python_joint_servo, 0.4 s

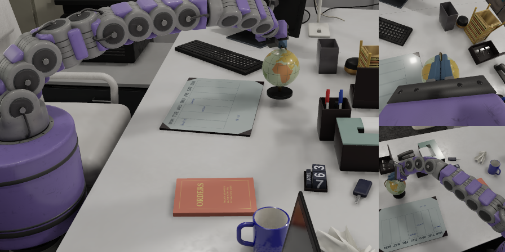R joints 11 26 8 3 -145 -16 -70, 889 -232 222, 77 13 -63, 36 -90 25, 5. Torso joints 33. Camera -451 -1176 805, 60 64 -48, 71 -70 -5
arm.servo_j([0.198, 0.462, 0.138, 0.055, -2.536, -0.286, -1.226])
arm.gripper.move(0.005)
torso.move(0.033)

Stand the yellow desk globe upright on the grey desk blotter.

arm.servo_j([0.189, 0.436, 0.141, 0.095, -2.518, -0.260, -1.286])
arm.gripper.move(0.000)
